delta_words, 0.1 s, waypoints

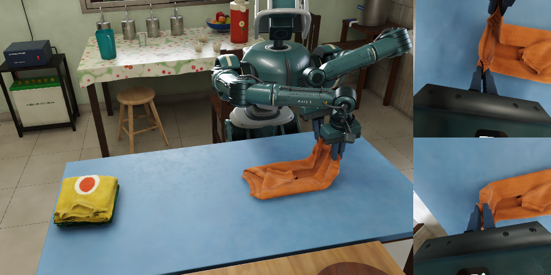R 393 661 955, 7 99 10, -98 9 -19, 7. L 370 659 1077, 15 96 -23, -98 11 -19, 6. Base. Camera 1578, -2 52 86, 100 4 0

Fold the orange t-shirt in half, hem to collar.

R right 0 open 1 L down 1 open 2 B501454499
